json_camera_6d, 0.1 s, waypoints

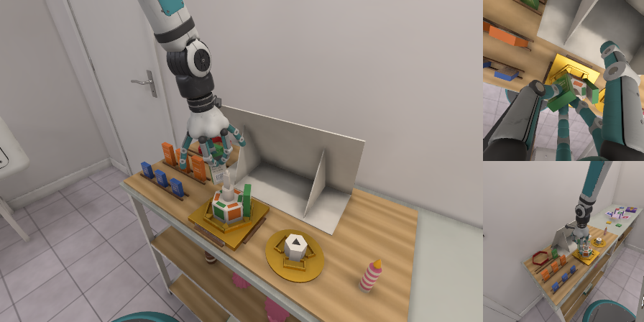R -67 -6 590, 15 79 59, 40 50 -77, 14, tips 0 -17 147, 90 -29 145, 8 11 146, -8 12 146, -89 -29 145. Base. Camera 497, -2 -83 -55
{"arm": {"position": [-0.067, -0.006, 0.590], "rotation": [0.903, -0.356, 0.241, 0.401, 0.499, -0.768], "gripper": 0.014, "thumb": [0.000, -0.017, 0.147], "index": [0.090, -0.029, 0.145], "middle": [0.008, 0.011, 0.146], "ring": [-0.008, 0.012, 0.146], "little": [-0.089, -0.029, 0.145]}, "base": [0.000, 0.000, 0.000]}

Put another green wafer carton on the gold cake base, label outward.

{"arm": {"position": [-0.060, 0.025, 0.608], "rotation": [0.899, -0.363, 0.246, 0.409, 0.494, -0.767], "gripper": 0.000, "thumb": [0.000, -0.008, 0.143], "index": [0.090, -0.029, 0.145], "middle": [0.008, 0.003, 0.143], "ring": [-0.008, 0.005, 0.143], "little": [-0.089, -0.028, 0.145]}, "base": [0.000, 0.001, 0.000]}
